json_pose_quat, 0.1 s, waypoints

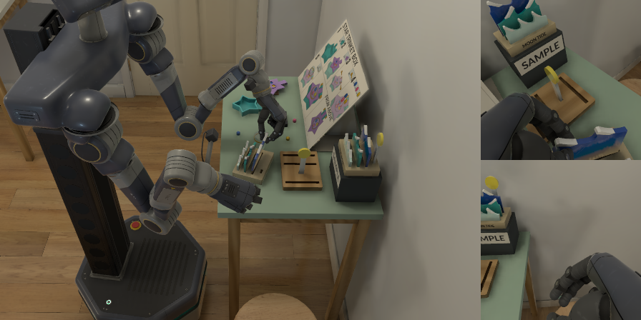R 440 -196 192, 13 52 -84, 96 -27 -2, 13, tips 15 33 125, 23 61 125, 7 61 125, -10 40 66, -22 39 60. L 468 107 113, -22 -34 -91, -97 19 17, 2, tips 15 -38 124, 24 -54 125, 6 -55 125, -10 -43 56, -22 -42 51. Base. Camera 513 -965 1103, -8 70 -71, 99 13 1
{"right": {"position": [0.440, -0.196, 0.192], "rotation": [0.177, -0.766, -0.578, -0.217], "gripper": 0.013, "thumb": [0.015, 0.033, 0.125], "index": [0.023, 0.061, 0.125], "middle": [0.007, 0.061, 0.125], "ring": [-0.010, 0.040, 0.066], "little": [-0.022, 0.039, 0.060]}, "left": {"position": [0.468, 0.107, 0.113], "rotation": [0.201, 0.633, -0.745, 0.059], "gripper": 0.002, "thumb": [0.015, -0.038, 0.124], "index": [0.024, -0.054, 0.125], "middle": [0.006, -0.055, 0.125], "ring": [-0.010, -0.043, 0.056], "little": [-0.022, -0.042, 0.051]}, "base": [0.000, 0.000, 0.000]}

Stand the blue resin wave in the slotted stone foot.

{"right": {"position": [0.441, -0.197, 0.191], "rotation": [0.178, -0.766, -0.578, -0.219], "gripper": 0.014, "index": [0.023, 0.061, 0.126], "ring": [-0.010, 0.040, 0.065], "little": [-0.021, 0.039, 0.060]}, "left": {"position": [0.467, 0.107, 0.106], "rotation": [0.198, 0.642, -0.739, 0.052], "gripper": 0.000, "thumb": [0.017, -0.059, 0.115], "index": [0.021, -0.044, 0.121], "middle": [0.005, -0.046, 0.120], "ring": [-0.011, -0.044, 0.055], "little": [-0.021, -0.041, 0.051]}, "base": [0.000, 0.000, -0.001]}
